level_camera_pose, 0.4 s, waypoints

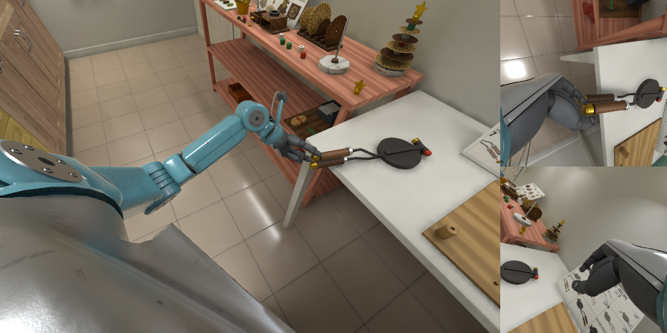R 524 231 205, 21 87 45, 37 -50 79, 12, tips 15 28 124, 15 67 126, 6 44 74. L 181 456 387, 92 19 -34, 7 -94 -33, 19, tips 16 -23 124, 15 -71 126, 6 -43 74. Base. Head 38 52. Camera 521, 0 79 61, 100 0 0
R631558301521587545537450579012t500500500i500500500m500500500 L545614347592519466507406467019t500500500i500500500m500500500 B500500500 E500500

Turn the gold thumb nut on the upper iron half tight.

Rt500500501i501500500 L545614347591522465509407464007t499493500i500511499m500500501
